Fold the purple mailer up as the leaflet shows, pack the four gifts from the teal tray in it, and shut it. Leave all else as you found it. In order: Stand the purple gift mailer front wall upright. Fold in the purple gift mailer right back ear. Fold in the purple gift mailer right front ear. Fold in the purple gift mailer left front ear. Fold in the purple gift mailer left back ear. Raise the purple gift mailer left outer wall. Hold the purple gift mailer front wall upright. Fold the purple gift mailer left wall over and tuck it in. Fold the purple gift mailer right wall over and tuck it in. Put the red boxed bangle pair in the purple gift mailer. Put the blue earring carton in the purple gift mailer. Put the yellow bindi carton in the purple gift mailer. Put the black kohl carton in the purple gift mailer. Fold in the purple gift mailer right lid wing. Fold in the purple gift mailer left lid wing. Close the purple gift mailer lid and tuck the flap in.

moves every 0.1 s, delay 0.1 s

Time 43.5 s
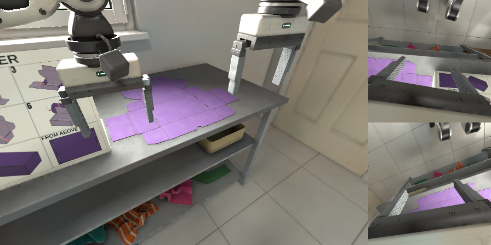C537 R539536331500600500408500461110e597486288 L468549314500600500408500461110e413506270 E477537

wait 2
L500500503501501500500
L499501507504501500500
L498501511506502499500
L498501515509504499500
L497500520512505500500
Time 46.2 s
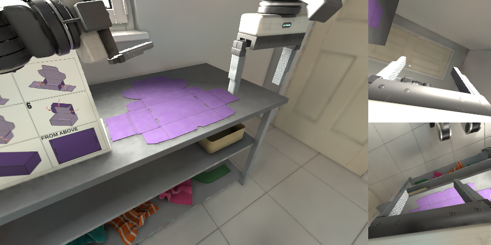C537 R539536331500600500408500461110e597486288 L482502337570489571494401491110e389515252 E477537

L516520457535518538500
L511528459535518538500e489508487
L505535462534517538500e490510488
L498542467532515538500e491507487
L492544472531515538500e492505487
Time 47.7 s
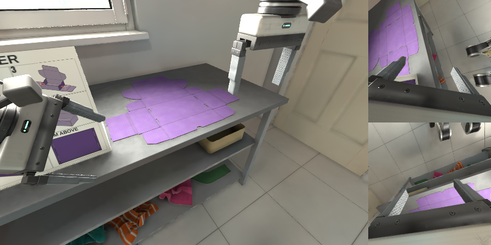C537 R539536331500600500408500461110e597486288 L454558307544576547499553415110e378524232 E477537

L467511503508504522500e498502493
L471508502506503519500e498502494
L475505502505502517500
L479503501504501514500
L483502501503501511500
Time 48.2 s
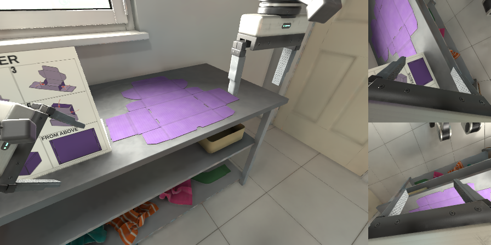C537 R539536331500600500408500461110e597486288 L439562308519582555475558422110e377525228 E477537

L487501501502501508500
L492500500501500505500
L496500500500500503500
L499500500500500501500
hold
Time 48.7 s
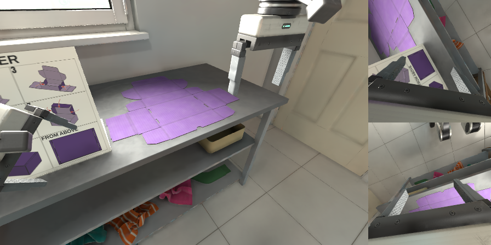C537 R539536331500600500408500461110e597486288 L435562308512582556469557424110e376524227 E477537

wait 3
R502500501500501500500
R505500501500503501500
R509500502501505502500
R513500503501507502500e509505493
R515501504501508502500e511506491
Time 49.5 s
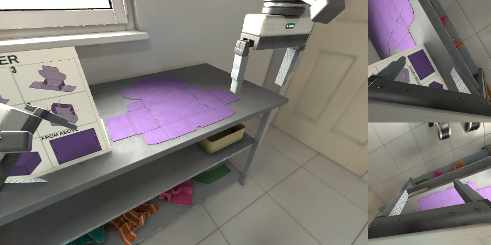C537 R542536332498600501406498466110e600488286 L435562308512582556469557424110e376525227 E477537

R518502504501510503500e513509491
R520503504501511504500e516512490
R521505504501512505500e517515489
R522508503500513506500e518518489
R521510503499514506500e518521490
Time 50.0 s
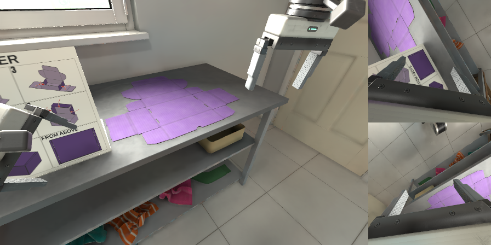C537 R552538334491599504401491486110e609495281 L435562308512582556469557424110e376524227 E477537

R519512503498514507500e517524492
R517516502498514507500e516527494
R513519502497513507500
R507521502496512508500
R501522502496510508500e510534502
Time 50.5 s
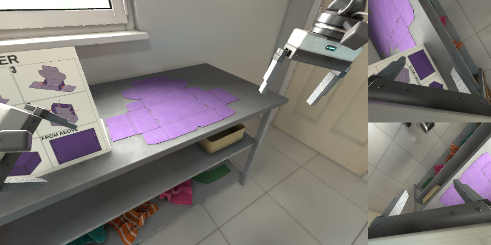C537 R561546335477597503403477513110e618511278 L435562308512582556469557424110e376524227 E477537

R495523502496509508500e506534506
R488524503495507507500e502533511
R482523503495505506500e499534516
R476521502495503506500
R470518502495502505500e492529522
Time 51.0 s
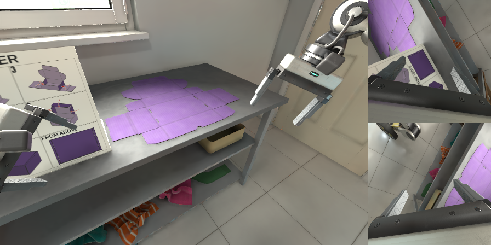C537 R555559337464593499410466528110e618529284 L435562308512582556469557424110e376524227 E477537

R466516502496500503500e486527527 Le500504500
R463513501497499501500e484517528
R461509500498498500500e481511528
R461506499499497498500e478507529
R462504498501496497500e477501528
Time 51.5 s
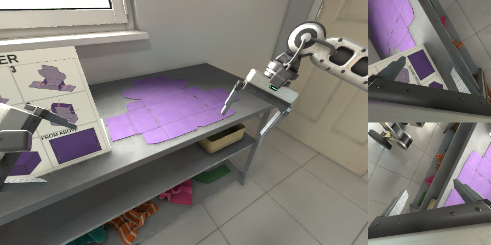C537 R536566337461592492411465529110e608539300 L435562308512582556469557424110e376525228 E477537

R463502497502496496500e477495526 L500501500
R466500496503496494500e474493526
R470499497505496493500e475490523
R473498497506497493500e477486520
R477497497506498493500e478483516 Le500501500
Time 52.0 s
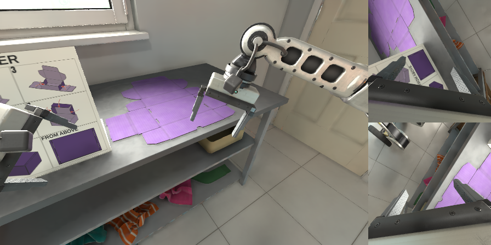C537 R517567335472596495406474521110e595534313 L435562308512582556469557424110e376526228 E477537

R481497498506498493500e480481513
R484497499507498493500e481482511
R487497500507499494500e484483508
R489497500507499494500e486482506
R492496501506500495500e486484505
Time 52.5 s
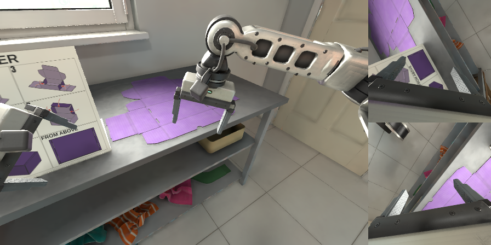C537 R508565335485599507402484515110e585523319 L435562308512582556469557424110e376525228 E477537

R494497501505500495500e489488504
R496498501505500496500e491488502
R497498501504500497500e494491501
R498498500
R499499500501500499500
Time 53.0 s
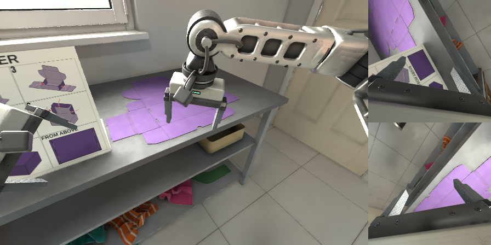C537 R505563335493599516401491514110e580518320 L435562308512582556469557424110e376525228 E477537

hold
R500500500
hold
hold
B499500498
B493500489
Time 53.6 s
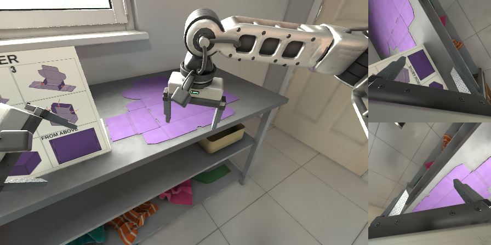C537 R505563335493598516401491514110e580518320 L435562308512582556469557424110e376525228 E477537

B484500476
B474501462
R501500500 L501499500 B466502450
R501500500 B460502440
L501499500 B455502433
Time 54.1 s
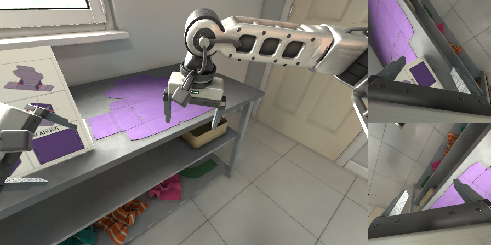C537 R505563335493598516401491514110e583518316 L435562308512582556469557424110e378525229 E477537

R501499499 L501500500 B452503429
R501499499 B452504427
B453504429
B456503434
B461502442
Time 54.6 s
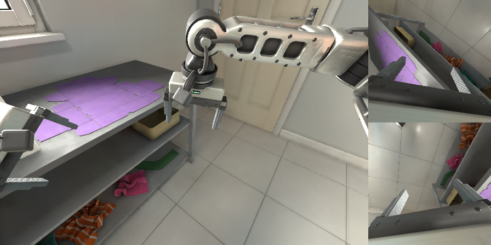C537 R505563335493598516401491514110e583518316 L435562308512582556469557424110e378525229 E477537

B468501451
B477501463
R499501501 L499500500 B486501477
R498501501 B494500491
R498500500 L499500500
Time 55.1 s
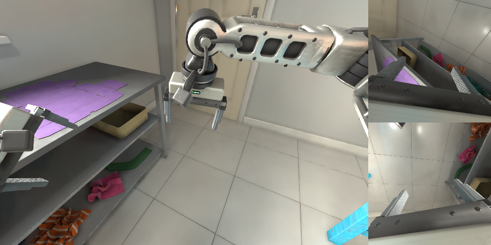C537 R505563335493598516401491514110e580518320 L435562308512582556469557424110e376525228 E477537

R499500500
hold
hold
hold
B502500498
B507500491
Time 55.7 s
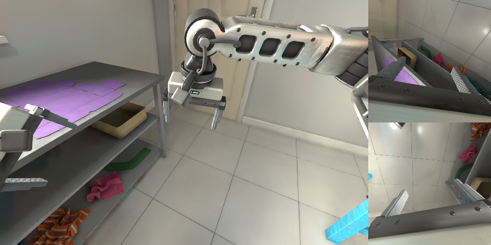C537 R505563335493598516401491514110e580518320 L435562308512582556469557424110e376525228 E477537

B514500482
B522499472
B530499463
R501501501 L501501501 B536499454
B542498447
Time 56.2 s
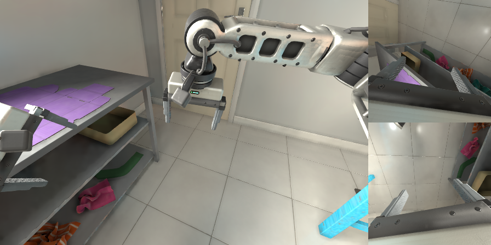C537 R505563335493598516401491514110e581518321 L435562308512582556469557424110e376525232 E477537

R501500500 L501500501 B547497440
B552497434
B556497429
B559496425
B561495422
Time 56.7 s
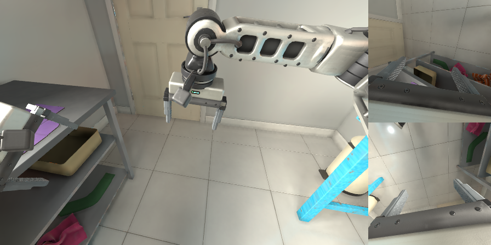C537 R505563335493598516401491514110e582518321 L435562308512582556469557424110e376525235 E477537

B562495421
B562495421
B562495421
R501500500 B560496423
B558496426
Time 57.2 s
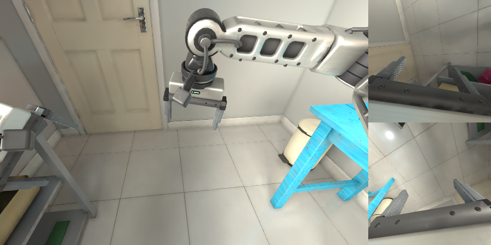C537 R505563335493598516401491514110e582518321 L435562308512582556469557424110e376525235 E477537

B554497431
B550497436
B545497442
R500500500 B540498449
B533499458
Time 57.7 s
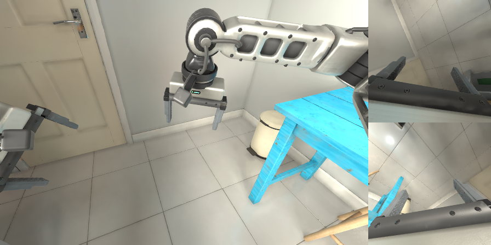C537 R505563335493598516401491514110e581518320 L435562308512582556469557424110e376525232 E477537

B526499466
B519499475
R499500500 L500499499 B512500485
L499500498 B505501495
R499499499 B501500502
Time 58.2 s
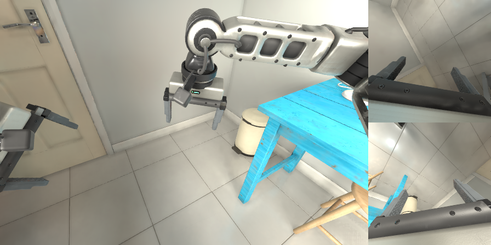C537 R505563335493598516401491514110e580518320 L435562308512582556469557424110e376525228 E477537

B501500508
R500500500 B503500514
L499500501 B504500521
L499500500 B505500527
B506500532
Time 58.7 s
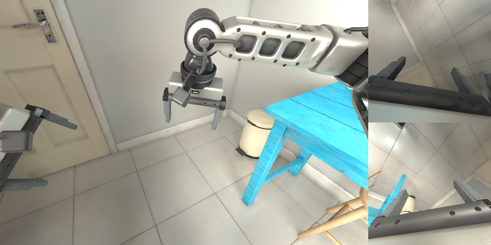C537 R505563335493598516401491514110e578518321 L435562308512582556469557424110e376525226 E477537

R499500500 B507500537
B508501542
B508501548
L499500500 B509500553
B510500557
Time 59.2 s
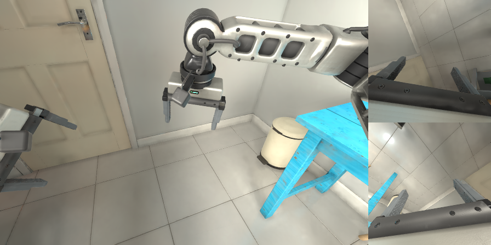C537 R505563335493598516401491514110e577518322 L435562308512582556469557424110e376526225 E477537

B511501561
R499500500 B512501565
B512501569
L500500500 B513501572
B513501575
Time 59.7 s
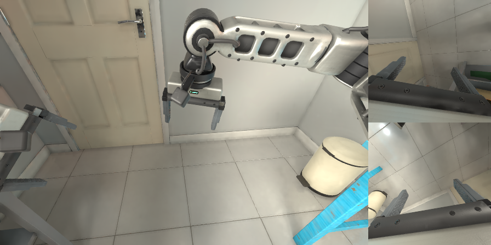C537 R504563335493598516401491514110e576518323 L435562308512582556469557424110e376526224 E477537

B513501578
B514501580
B515501582
B515501583
B514501584
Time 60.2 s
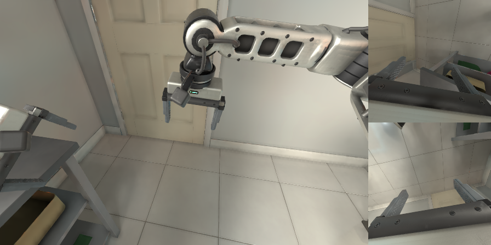C537 R504563335494598516401491514110e576518323 L435562308512582556469557424110e376526224 E477537

B514501584
B515501584
B515501584
B515501583
B514501582
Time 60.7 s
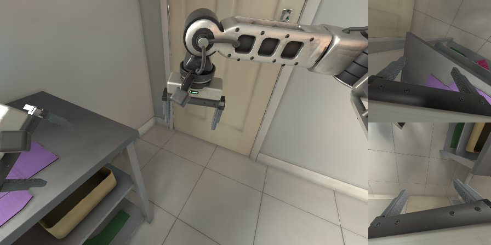C537 R504563335494598516401491514110e576518323 L435562308512582556469557424110e376526224 E477537

B514501580
B514501578
B514501575
B513501573
B512501570
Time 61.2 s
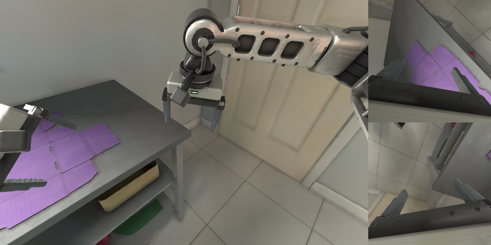C537 R504563335494598516401491514110e576518323 L435562308512582556469557424110e376526224 E477537

B511501566
B511501562
B510500558
B509500553
B508500548
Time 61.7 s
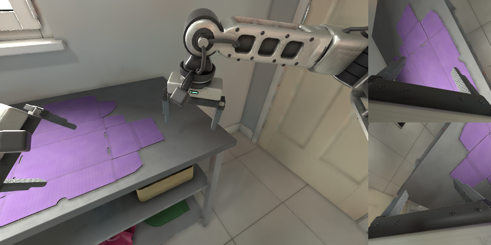C537 R504563335494598516401491514110e577518322 L435562308512582556469557424110e376526225 E477537

B508500543
B507500538
B506501533
R501500500 L501500500 B505501527
B504500521
